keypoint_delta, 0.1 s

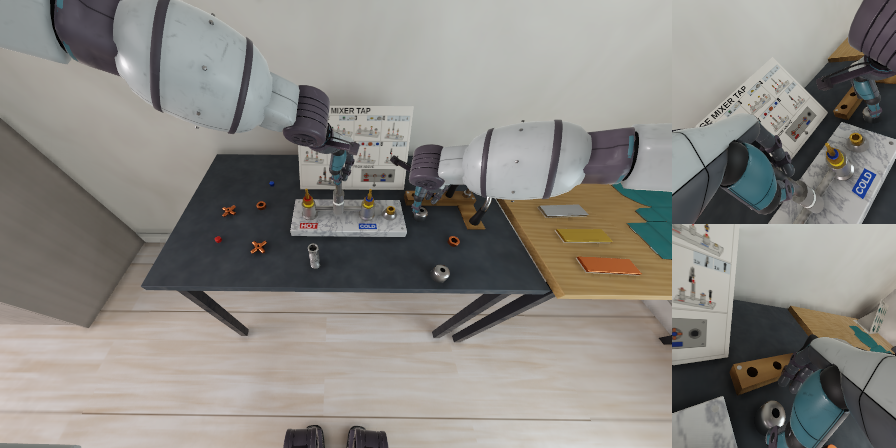R 303 555 533, 1 100 1, 78 -2 62, 60, tips 21 18 153, 34 98 154, 9 99 155. L 10 428 513, -1 100 0, -41 0 -91, 5, tips 22 -47 152, 33 -71 153, 8 -75 153. Base. Head 1 52. Camera 1408, 0 78 62, 100 0 0

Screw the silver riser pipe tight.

R501502501504500501497501496t500500500i500500500m500500500 L502499504503500508507500493t503473488i498509497m500511495 B500500500
